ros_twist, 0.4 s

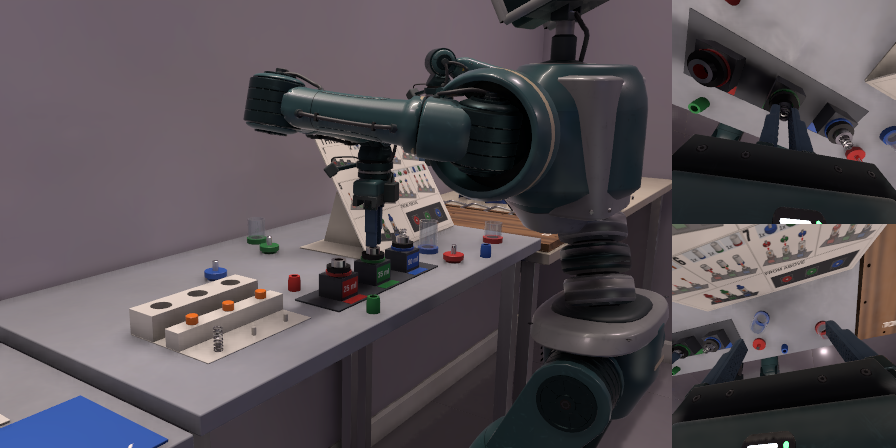R 419 -317 217, 0 0 -100, -1 -100 0, 110. L 360 30 88, 0 0 -100, 26 -97 0, 14. Base. Camera -346 1084 406, 59 -78 -22, -80 -60 0

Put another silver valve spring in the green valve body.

right_twist: {linear: {x: 0.000, y: 0.000, z: 0.000}, angular: {x: 0.00, y: 0.00, z: 0.00}}
right_gripper: {position: 0.110}
left_twist: {linear: {x: 0.000, y: 0.000, z: 0.000}, angular: {x: 0.00, y: 0.00, z: 0.00}}
left_gripper: {position: 0.027}
cmd_vel: {linear: {x: 0.000, y: 0.000}, angular: {z: 0.000}}
